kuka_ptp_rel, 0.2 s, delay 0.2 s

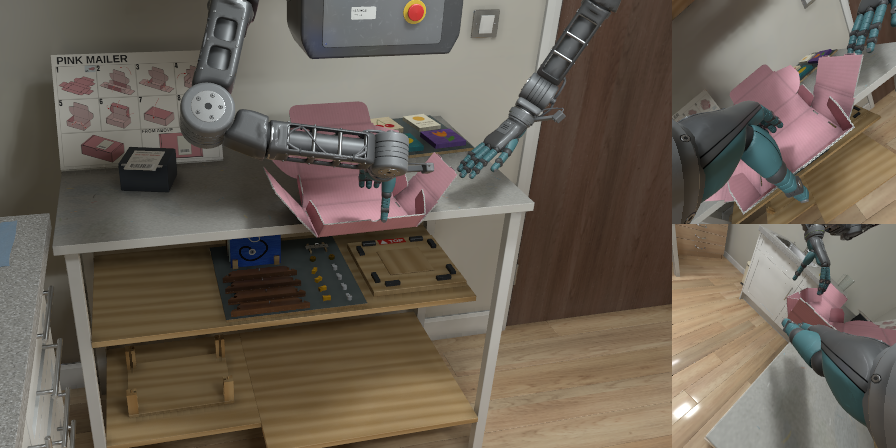R joints 25 102 -107 125 125 -22 -136, 29 -365 973, -1 -1 -100, -25 97 0, 30, tips 55 104 74, 27 143 97, 4 153 102, -18 144 97. L joints -42 26 -90 104 -92 -85 97, -96 -11 999, 21 -3 -98, -97 13 -21, 96, tips 18 9 124, 21 -107 123, 4 -107 125, -13 -107 122. Torso joints 754. Base. Camera -1503 495 1732, 85 -25 -47, -26 -96 4

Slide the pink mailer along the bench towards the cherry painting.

R: PTP_REL {A1 0.00, A2 0.05, A3 -0.03, A4 0.00, A5 0.04, A6 -0.02, A7 -0.06}
R: GRIP(30.1)
L: PTP_REL {A1 0.01, A2 -1.93, A3 -0.61, A4 -4.97, A5 -3.59, A6 -2.51, A7 3.74}
L: GRIP(93.7)
L: SET_thumb({thumb_x -1.3, thumb_y -4.4, thumb_z 0.9})
L: SET_index({index_x 0.1, index_y 6.9, index_z 1.4})
L: SET_middle({middle_x 0.1, middle_y 5.8, middle_z 0.0})
L: SET_ring({ring_x -0.1, ring_y 5.6, ring_z 0.2})
